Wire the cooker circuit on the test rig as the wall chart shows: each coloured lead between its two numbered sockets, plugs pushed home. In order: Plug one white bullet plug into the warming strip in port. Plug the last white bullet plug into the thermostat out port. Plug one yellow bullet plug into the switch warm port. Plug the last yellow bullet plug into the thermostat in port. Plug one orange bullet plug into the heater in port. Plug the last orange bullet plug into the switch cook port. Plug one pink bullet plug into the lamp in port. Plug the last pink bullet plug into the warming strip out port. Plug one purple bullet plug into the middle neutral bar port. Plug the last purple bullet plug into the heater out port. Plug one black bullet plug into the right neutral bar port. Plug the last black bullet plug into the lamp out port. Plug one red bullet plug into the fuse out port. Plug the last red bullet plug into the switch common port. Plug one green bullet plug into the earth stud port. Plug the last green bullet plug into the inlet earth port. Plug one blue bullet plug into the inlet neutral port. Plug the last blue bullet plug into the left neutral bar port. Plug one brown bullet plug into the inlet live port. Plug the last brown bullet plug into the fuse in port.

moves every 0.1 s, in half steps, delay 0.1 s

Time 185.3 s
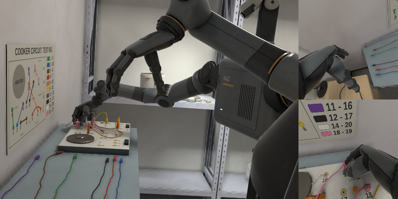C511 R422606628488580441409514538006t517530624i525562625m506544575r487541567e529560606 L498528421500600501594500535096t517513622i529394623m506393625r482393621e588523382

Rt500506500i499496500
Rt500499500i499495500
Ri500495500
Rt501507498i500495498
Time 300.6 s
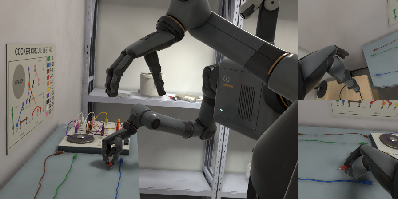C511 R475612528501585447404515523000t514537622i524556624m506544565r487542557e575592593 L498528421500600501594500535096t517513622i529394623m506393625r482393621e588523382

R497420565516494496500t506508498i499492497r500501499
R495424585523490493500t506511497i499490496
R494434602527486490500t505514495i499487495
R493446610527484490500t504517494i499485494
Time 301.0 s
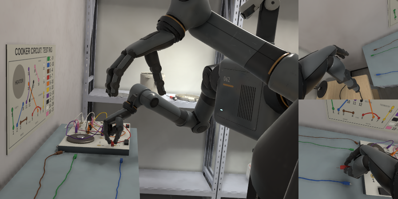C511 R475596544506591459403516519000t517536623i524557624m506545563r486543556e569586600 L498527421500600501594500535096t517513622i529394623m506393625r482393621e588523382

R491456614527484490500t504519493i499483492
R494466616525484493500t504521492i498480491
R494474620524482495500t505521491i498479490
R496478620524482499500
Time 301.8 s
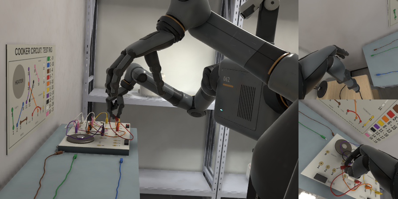C511 R472585596514599497401514500000t515537623i524556624m506545563r486543556e568571616 L498528421500600501594500535096t517513622i529394623m506393625r482393621e588523382

R500498617527486521500
R501502615530486524500
R503506611532488526500
R502510607534490528500
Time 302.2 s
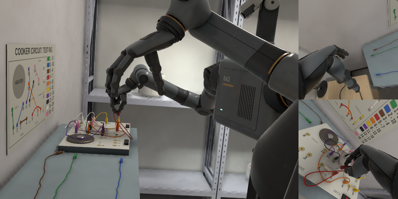C511 R471584619499599515400500491000t515537623i524556624m506545563r486543556e578569617 L498527421500600501594500535096t517513622i529394623m506393625r482393621e588523382

R502518603536492527500t507521492
R501528597538494527500
R501540583538496525500
R502554562533496522500
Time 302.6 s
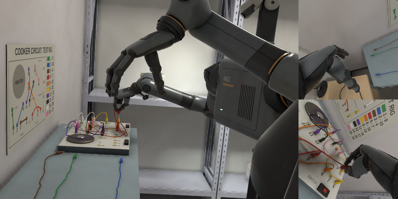C511 R470589645476588542403482482000t515537623i524556624m506545563r486543556e588571614 L498527421500600501594500535096t517513622i529394623m506393625r482393621e588523382

R501556538524498515500
R500550516
R499534504t507518493i498482492
R500518500t507511496i499488495
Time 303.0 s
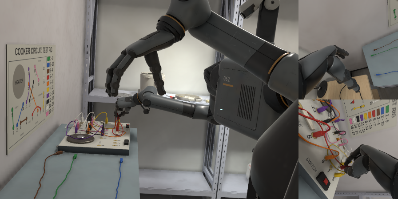C511 R470599653468579553405477478000t515537623i524556624m506545563r486543556e592577608 L498527421500600501594500535096t517513622i529394623m506393625r482393621e588523382

Rt506509497i499491496
R500502498
hold
R500500500
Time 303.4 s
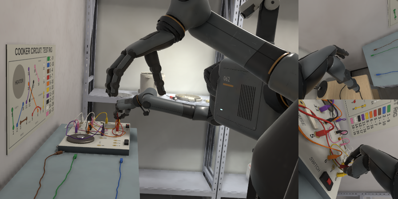C511 R470601653468578553405476478000t519536623i524558624m506545563r486543556e592578608 L498527421500600501594500535096t517513622i529394623m506393625r482393621e588523382

hold
hold
R500504500507500493500
R500508500510500486500t502509497
R498510500507500491500
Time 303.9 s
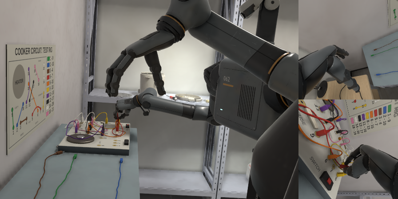C511 R470601653470578555405479477000t519536623i524558624m506545563r486543556e591578608 L498527421500600501594500535096t517513622i529394623m506393625r482393621e588523382

R498510500
R500510500
R502510500
hold
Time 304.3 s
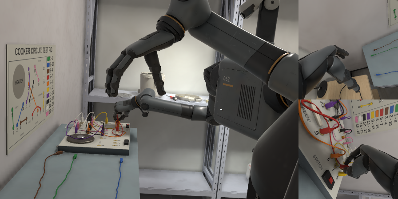C511 R470603653473577557404483477000t519536623i524557624m506545563r486543556e590578608 L498528421500600501594500535096t517513622i529394623m506393625r482393621e588523382

hold
hold
hold
Rt501510497i499491497
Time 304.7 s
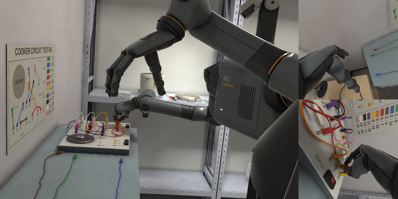C511 R470604653472577557404483477000t518536623i524557624m506545563r486543556e590578608 L498528421500600501594500535096t517513622i529394623m506393625r482393621e588523382

hold
Rt501511497i499489496
Rt502509498i499490497
R500500500
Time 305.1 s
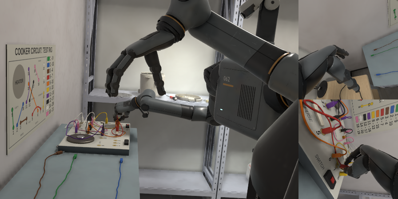C511 R470604653473577557404483477000t517537623i524558624m506545563r486543556e590578608 L498528421500600501594500535096t517513622i529394623m506393625r482393621e588523382

Rt502509497
Ri499490496
hold
hold
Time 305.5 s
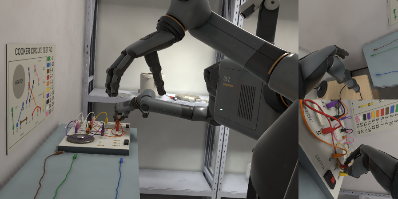C511 R470604653473578557404483477000t517536623i524557625m506545563r486543556e590578608 L498528421500600501594500535096t517513622i529394623m506393625r482393621e588523382

R500498500
R500494500
R500492500
R502492500
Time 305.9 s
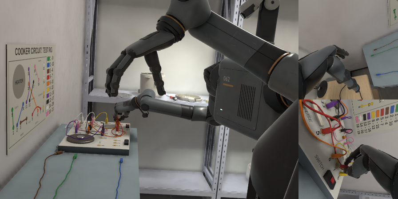C511 R470603653473578557404483477000t517536623i524557625m506545563r486543556e590578608 L498528421500600501594500535096t517513622i529394623m506393625r482393621e588523382

R502494500502500500500
R502498498506500501500
R502500498508498503500
R502500498506498503500
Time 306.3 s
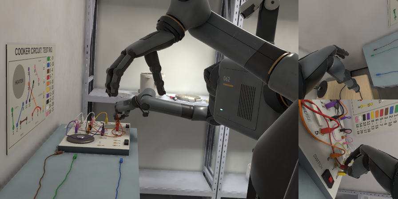C511 R470602653472576559404483477000t517536623i524557625m506545563r486543556e591578608 L498527421500600501594500535096t517513622i529394623m506393625r482393621e588523382

R502504498
R502508500
R498508500
R494504501
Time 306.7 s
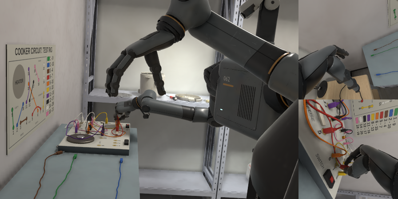C511 R471603653471574560405483475000t517536623i524557625m506545563r486543556e592579606 L498528421500600501594500535096t517513622i529394623m506393625r482393621e588523382

R490500501
R488500500
R484500500
R480500503
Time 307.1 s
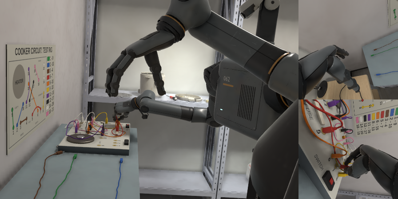C511 R469603653471574560405483475000t517536623i524557624m506545563r486543556e590579607 L498528421500600501594500535096t517513622i529394623m506393625r482393621e588523382

R480500503t501510497
R480500501
R480500501
R480498501
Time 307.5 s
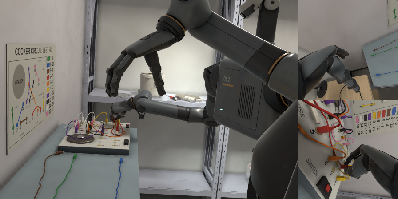C511 R464604653471574560405483475000t515536623i524557624m506545563r486543556e585580607 L498528421500600501594500535096t517513622i529394623m506393625r482393621e588523382

R480498501
R480498503
R488494502
R498488500
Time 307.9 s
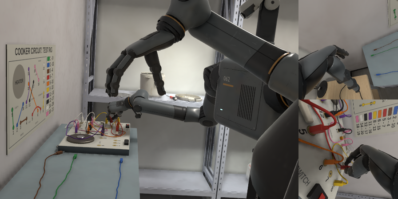C511 R460603654471574560405483475000t515537623i524557624m506545563r486543556e581580608 L498528421500600501594500535096t517513622i529394623m506393625r482393621e588523382

R508484499
R516486498
R524490499
R528494498
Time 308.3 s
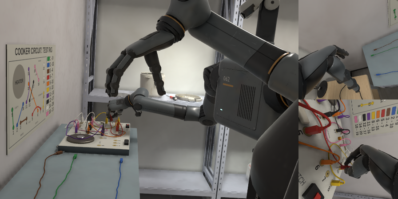C511 R461601653471574560405483475000t515537623i524557624m506545563r486543556e582579609 L498528421500600501594500535096t517513622i529394623m506393625r482393621e588523382

R530500498
R528504498
R522506499
R518506500
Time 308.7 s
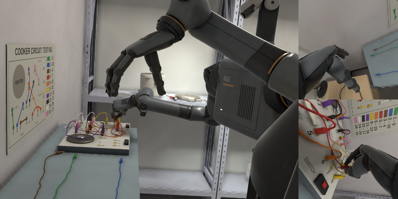C511 R467600653471574560405483475000t515537623i524557624m506545563r486543556e588578608 L498528421500600501594500535096t517513622i529394623m506393625r482393621e588523382

R510504499
R504502499
R502500500
R502500500
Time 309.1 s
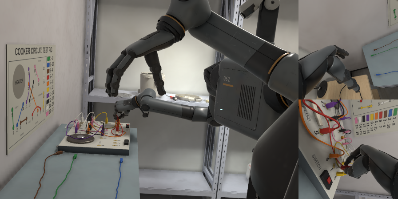C511 R470601653471574560405483475000t515537623i524557624m506545563r486543556e591579607 L498528421500600501594500535096t517513622i529394623m506393625r482393621e588523382

hold
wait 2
R502500500497500506500
R502502500491500511500
R504504501490500514500
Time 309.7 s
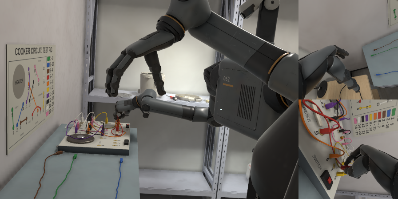C511 R470601653469574559405479476000t515537623i524557624m506545563r486543556e591579607 L498528421500600501594500535096t517513622i529394623m506393625r482393621e588523382

R502502502490500514500
R502504500490500514500
R502504500492500513500
R502506500495500509500
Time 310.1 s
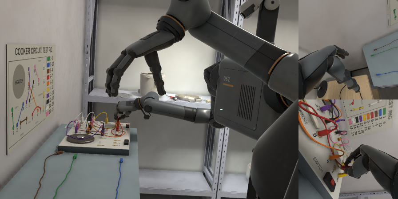C511 R470602653461575553408468478000t515537623i524557624m506545563r486543556e594580605 L498528421500600501594500535096t517513622i529394623m506393625r482393621e588523382

R502508500
R500510500
R500510500
hold
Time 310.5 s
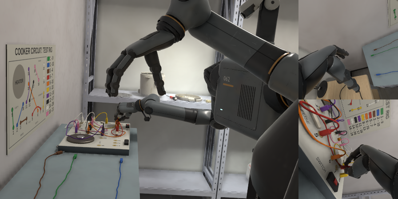C511 R470604653459575552409466478000t515537623i524557624m506545563r486543556e594581603 L498528421500600501594500535096t517513622i529394623m506393625r482393621e588523382

R500504500
Rt504511496i499488495
Rt504514495i499486494
Rt505517494i499483493
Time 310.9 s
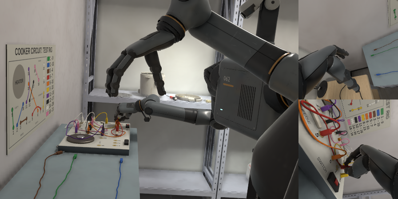C511 R470604653459575552409465478000t515537623i524557624m506545563r486543556e594581603 L498528420500600501594500535096t517513622i529394623m506393625r482393621e588523382

R503504495494500497500t505519493i499481491
R505504491489500495500t505521492i498479490
R507506491489498495500
R507506491489498495500i498478490
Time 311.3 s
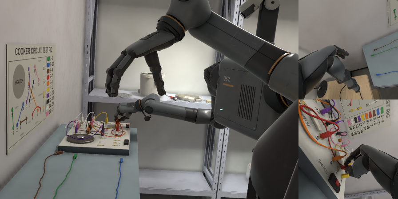C511 R471604651460577549408466479000t514538622i524557624m506545563r486543556e595580604 L498528420500600501594500535096t517513622i529394623m506393625r482393621e588523382

R505508495t507519493
hold
hold
hold
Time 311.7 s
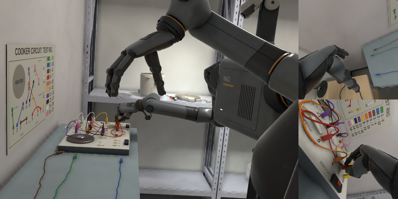C511 R471605650461580546408466480000t513539622i524557625m506545563r486543556e596578605 L498528421500600501594500535096t517513622i529394623m506393625r482393621e588523382

R506510501495500505500t508520492i498476488
R508512503491500511500t509521491
R508514503i498476487
R505518503
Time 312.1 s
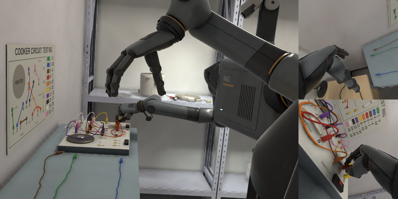C511 R472605650456579543410461481000t513539622i524557625m506545563r486543556e597579605 L498528420500600501594500535096t517513622i529394623m506393625r482393621e588523382

R503518504i498476488
R505522503
R505526503
R503528506
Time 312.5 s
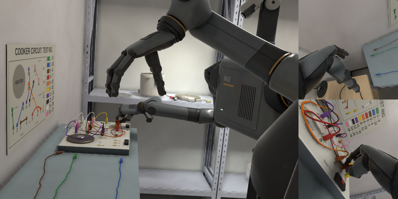C511 R472607650456579543410460481000t512540622i524557625m506545563r486543556e597579604 L498528420500600501594500535096t517513622i529394623m506393625r482393621e588523382

R503530506
R501524506t507521492
R503518506
R503514506
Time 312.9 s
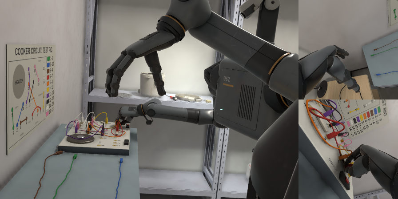C511 R472610650456579542410460481000t512542621i524556624m506545563r486543556e597579604 L498528420500600501594500535096t517513622i529394623m506393625r482393621e588523382

R505514507
R505512505
R505508505
R503502506
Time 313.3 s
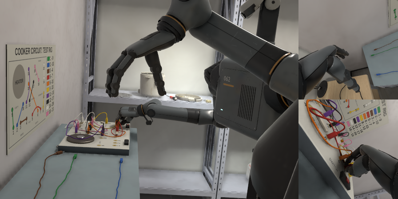C511 R472610650456579542410460481000t511542621i524556624m506545563r486543556e597579604 L498528420500600501594500535096t517513622i529394623m506393625r482393621e588523382

R503494504
R503490504
R503490504
hold
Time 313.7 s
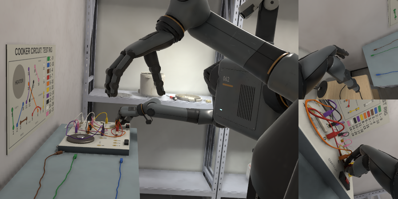C511 R472610650457580542410461482000t511541622i524556624m506545563r486543556e597579604 L498528421500600501594500535096t517513622i529394623m506393625r482393621e588523382

Rt508521491i498476488
hold
R502498500500500500500
hold
hold
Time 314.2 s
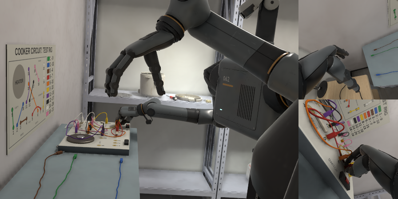C511 R472610650457580542410461482000t510541622i524556624m506545563r486543556e597579604 L498527421500600501594500535096t517513622i529394623m506393625r482393621e588523382

hold
R500500500500500500500
hold
hold
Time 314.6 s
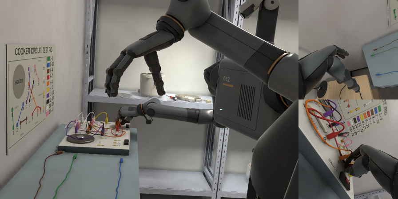C511 R472610650457580541410461482000t510541622i524556624m506545563r486543556e597579604 L498528421500600501594500535096t517513622i529394623m506393625r482393621e588523382

hold
Ri498475488
R502496502t509518493i498479490m500500501r500500502
R505492503502500502500t507506498i499490496m500499505r500499505
R505490503t505494501i500503500m500500506r500498507
Rt505491501i501507500m500499508r500499505
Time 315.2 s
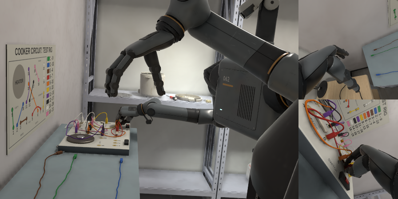C511 R472609650456580542410460481000t511539622i524556625m506544567r487542559e597579604 L498528421500600501594500535096t517513622i529394623m506393625r482393621e588523382

R502494502t506491501i501507500m500500507r500499505
Rr500499504
Ri500501500
Rt502497501
Rt502497501i500499500
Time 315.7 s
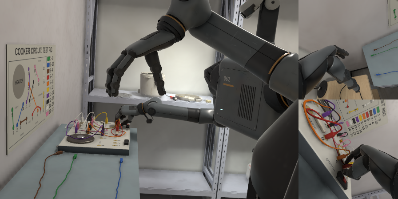C511 R473608651456579542410460481006t516531623i525564625m506544575r487540566e598578604 L498527421500600501594500535096t517513622i529394623m506393625r482393621e588523382

R500502500t502497501
R499492496
R499474492498500498500
R495450478499502494500t500499500
R491430461500504488500t499501500
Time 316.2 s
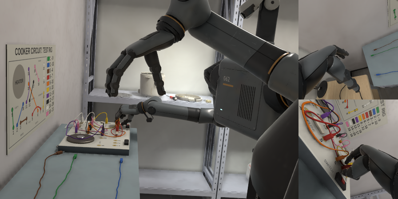C511 R473607650456580542410461481008t518529624i525563625m506544575r487540566e598578605 L498528421500600501594500535096t517513622i529394623m506393625r482393621e588523382

R481428436499506480500
R468438414498508472500
R460454398498510470500
R457468391498510470500
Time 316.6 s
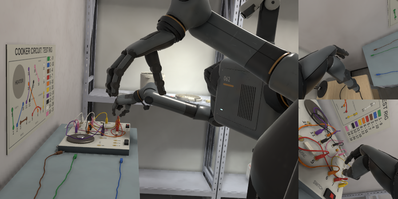C511 R469592637470585543405474485007t517529624i525563625m506544575r487540566e591579607 L498527421500600501594500535096t517513622i529394623m506393625r482393621e588523382

R458480387498510472500
R458486385499510476500
R458492385500510482500
R458496385502510486500
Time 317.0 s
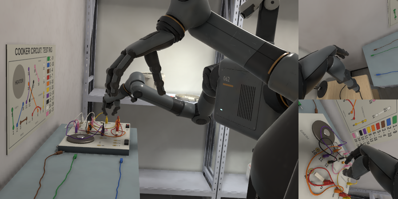C511 R461587612491590544400493493007t517530624i525563625m506544575r487540566e570578609 L498527421500600501594500535096t517513622i529394623m506393625r482393621e588523382

R458500383505510491500
R458504383508508497500
R460510382510508503500
R462512382513508506500
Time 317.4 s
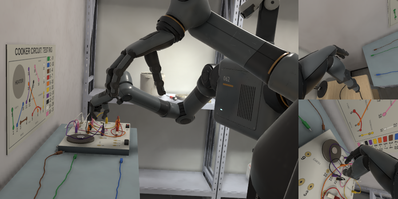C511 R453587587501588547400501500007t517530624i525563625m506544575r487540566e549578603 L498528421500600501594500535096t517513622i529394623m506393625r482393621e588523382

R462518384517510510500
R462526386520510513500
R463538390522508515500
R466550396526508517500
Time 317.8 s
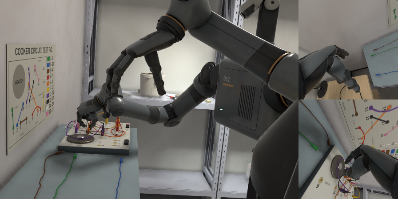C511 R445590562499581558401493508007t517530624i525563625m506544575r487540566e533580589 L498527421500600501594500535096t517513622i529394623m506393625r482393621e588523382

R473562417524508517500
R480570444522506513500
R488568473513504508500
R495558493505502503500
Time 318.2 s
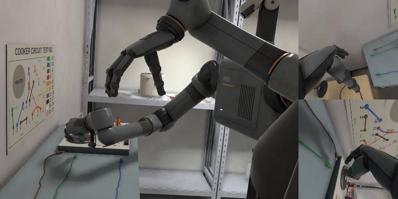C511 R439600545495570571402481511007t517530624i525563625m506544575r487540566e525581573 L498528420500600501594500535096t517513622i529394623m506393625r482393621e588523382

R498538502
R500518502
hold
hold
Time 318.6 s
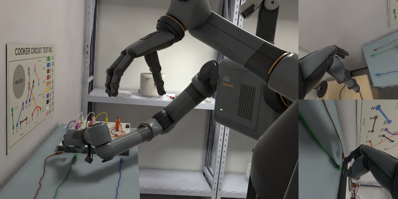C511 R437611543494567574403478512007t517530624i525563625m506544575r487540566e526582570 L498527421500600501594500535096t517513622i529394623m506393625r482393621e588523382

hold
hold
R500510502
R502518502
R502522500
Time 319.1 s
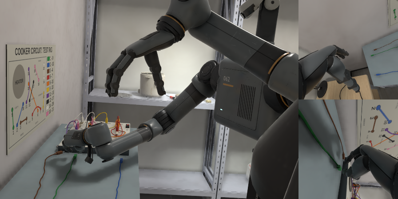C511 R437612543494567574403478512007t517530624i525563625m506544575r487540566e526583570 L498528421500600501594500535096t517513622i529394623m506393625r482393621e588523382

R502520498
R502516500
R500512500
R500508500
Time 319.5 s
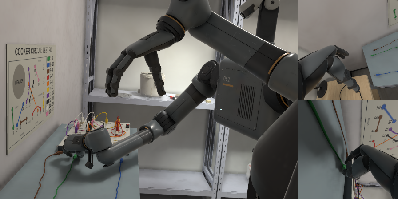C511 R438616543494567574403478512007t517530624i525563625m506544575r487540566e527583570 L498528421500600501594500535096t517513622i529394623m506393625r482393621e588523382

hold
Rt501500500
hold
Rt502503500i500498500
Rt502505500i500496500
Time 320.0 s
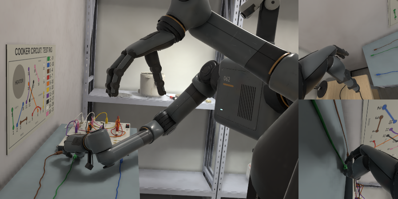C511 R438617543494567574403478512006t515530624i525563625m506544575r487540566e527583569 L498528420500600501594500535096t517513622i529394623m506393625r482393621e588523382

Rt502506500i500496500
R498504502t501506500i499495500
Rt501505500i500495500
Rt501501499i500498499
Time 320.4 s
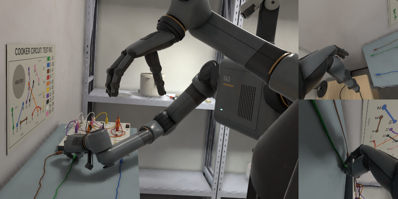C511 R438616543494567574403478512000t516535624i525559625m506544575r487540566e527583569 L498528421500600501594500535096t517513622i529394623m506393625r482393621e588523382

R501506504500500500500t501510496i499491496m500500499r500500499
Rt502518493i498483492m500500497r500500497
Rt503522491i498477489
Rt504520492m500500497r500500497
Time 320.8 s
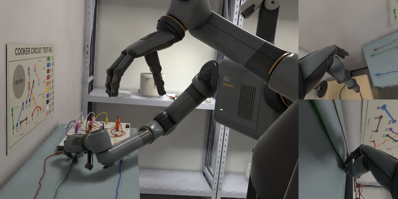C511 R438617543493567574403477512000t515539622i525558625m506544573r487540564e527583570 L498528421500600501594500535096t517513622i529394623m506393625r482393621e588523382

R502504502m500500497r500500497
Ri498478490m500500497r500500497
Rt507518493m500500497r500500497
hold
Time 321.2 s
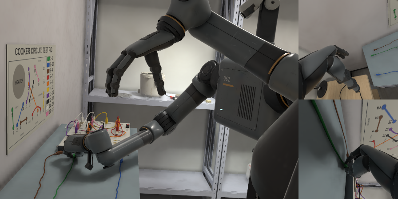C511 R438617543493567574403477512000t513540622i524558624m506544569r487540561e527584570 L498528421500600501594500535096t517513622i529394623m506393625r482393621e588523382

Rm500500497r500501497
R502500502
R500478502t507519493m500500497e493492509
R500452502496498501500t508519492r500501499
